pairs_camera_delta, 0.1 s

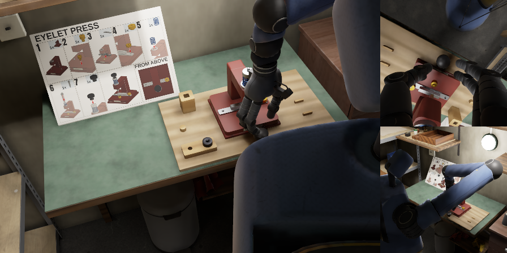R 203 -20 1151, 9 69 72, -77 51 -40, 52, tips 0 -38 177, 15 37 178, -15 36 178. Base. Camera 932, -9 -69 -72

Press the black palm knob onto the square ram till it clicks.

position x=+1 y=+6 z=+8 grip=+1 thumb thumb_x=+0 thumb_y=-1 thumb_z=+0 index index_x=+0 index_y=-1 index_z=+0 middle middle_x=+0 middle_y=+0 middle_z=+0
